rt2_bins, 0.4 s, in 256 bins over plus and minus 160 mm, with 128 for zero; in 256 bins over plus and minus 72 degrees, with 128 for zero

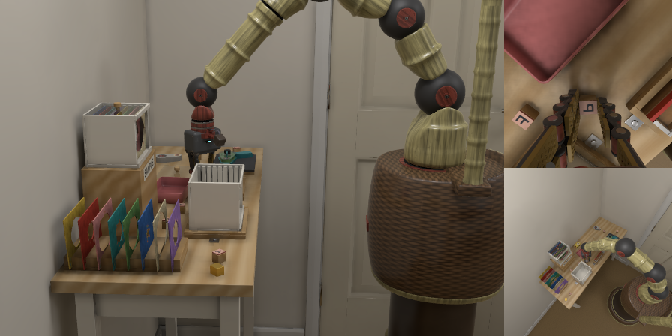R 656 67 33, 0 0 -100, -69 -73 0, 24. Camera 351 1686 594, 10 -95 -29, -99 -11 1

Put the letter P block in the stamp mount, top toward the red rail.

0 129 128 137 128 128 128 223
